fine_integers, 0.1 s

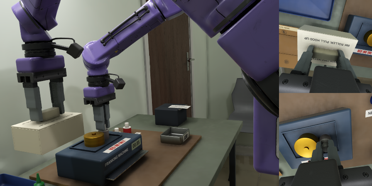R 591 -80 924, 0 0 -100, 0 -100 0, 14. L 558 151 1024, 0 0 -100, 3 -100 0, 55. Base. Camera 77 563 1154, 50 -85 -17, -87 -49 -7
59143,-8048,92373,31405,-6,-69,1439,55795,15124,102363,31381,444,-3,5497,0,0,0

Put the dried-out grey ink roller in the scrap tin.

59159,-8047,92956,31405,2,-65,10,55810,15119,102383,31392,443,-6,4497,-5,0,1
